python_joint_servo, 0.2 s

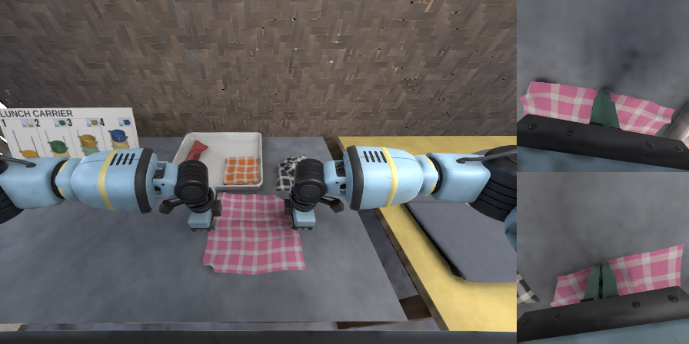R joints 114 31 -106 108 82 -74 -12, 453 -113 813, 0 0 -100, -100 0 0, 3. L joints 114 36 -106 111 81 -74 -13, 449 145 813, 1 0 -100, 100 1 1, 0. Torso joints 401. Base. Head 0 46. Camera 196 0 1307, 70 0 -72, 0 -100 0
right.servo_j([1.988, 0.536, -1.844, 1.880, 1.426, -1.294, -0.202])
right.gripper.move(0.003)
left.servo_j([1.993, 0.630, -1.855, 1.934, 1.411, -1.287, -0.230])
left.gripper.move(0.000)
torso.move(0.401)
base.move(0.000, 0.000, 0.000)
head.move(0.001, 0.799)

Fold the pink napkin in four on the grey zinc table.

right.servo_j([1.985, 0.535, -1.846, 1.877, 1.424, -1.292, -0.203])
right.gripper.move(0.006)
left.servo_j([1.994, 0.632, -1.855, 1.935, 1.412, -1.288, -0.231])
